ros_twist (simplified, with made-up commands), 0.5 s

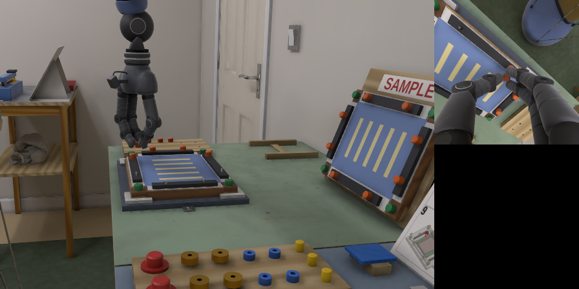R 564 -27 94, 0 0 -100, -75 66 0, 4, tips 0 -18 176, 15 7 177, -15 9 178. Base. Camera 721 -1117 339, 3 97 -23, 100 -2 3

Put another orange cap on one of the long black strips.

twist: {linear: {x: 0.030, y: -0.206, z: 0.002}, angular: {x: 0.00, y: 0.00, z: 0.00}}
gripper: {position: 0.000}
thumb: {thumb_x: 0.000, thumb_y: 0.000, thumb_z: 0.000}
index: {index_x: 0.000, index_y: 0.000, index_z: 0.000}
middle: {middle_x: 0.000, middle_y: 0.000, middle_z: 0.000}
cmd_vel: {linear: {x: 0.000, y: 0.000}, angular: {z: 0.000}}
